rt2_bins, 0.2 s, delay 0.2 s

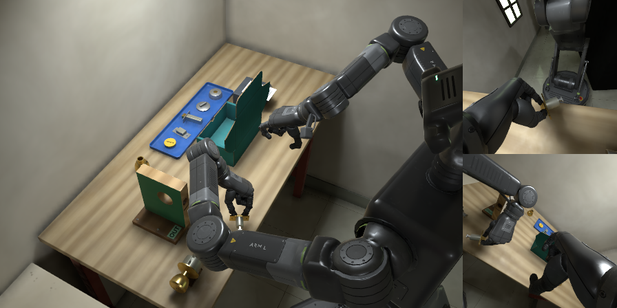R 411 -60 1076, 4 -5 -100, 95 30 3, 36, tips 15 10 116, 15 79 111, 6 43 74, -10 40 66, -22 39 60. L 415 98 890, -20 25 -95, 68 73 5, 2, tips 15 -35 124, 16 -58 125, 7 -45 63, -10 -42 56, -22 -41 51. Base. Camera -65 637 1939, 46 -49 -74, -73 -69 0

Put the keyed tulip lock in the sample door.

0 142 93 110 130 129 105 198 127 134 127 128 123 126 128 128 127 128 128 128 129 129 127 122 126 134 142 135 168 255 128 128 128 128 128 128 128 128 128 128 128 128 128 128 128 128 128 128
